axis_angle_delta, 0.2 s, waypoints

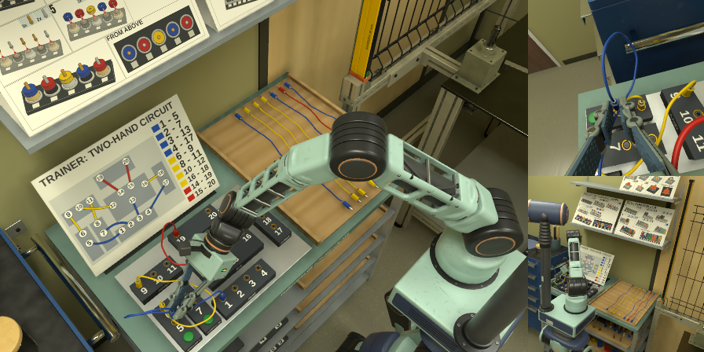R 433 501 99, 1 71 -71, 100 -1 0, 13. Base. Camera -25 697 1208, 42 -44 -80, -71 -71 1

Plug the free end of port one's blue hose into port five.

position: 0.0 0.0 -0.1; gripper: 0.0
base: 0.0 0.0 0.0
